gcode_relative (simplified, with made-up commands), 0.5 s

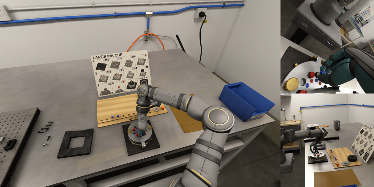R 380 27 81, 3 6 -100, -91 41 0, 5, tips 12 28 104, 20 45 105, 6 46 105. Base. Camera 21 136 661, 73 -21 -65, -27 -96 0

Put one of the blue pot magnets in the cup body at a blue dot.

G91 G1 X-1.0 Y0.6 Z-11.6 A0.0 B0.0 C0.0 S0.0
M100 (thumb) 0.7 -1.0 0.3
M100 (index) 0.3 0.8 1.3
